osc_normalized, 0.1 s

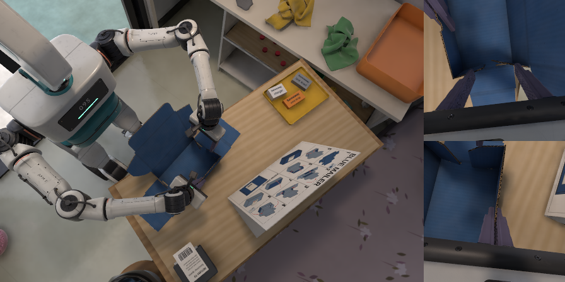R 610 43 42, 5 50 -86, 100 -7 1, 3. L 526 172 100, -2 -12 -99, -100 9 1, 86. Base. Camera 698 -98 1113, -13 27 -95, 82 57 5

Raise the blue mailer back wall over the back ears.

[0.000, 0.000, 0.000, 0.000, 0.000, 0.000, 1.00, 0.034, -0.007, -0.006, 0.062, -0.003, 0.000, -0.34, 0.000, 0.000, 0.000]
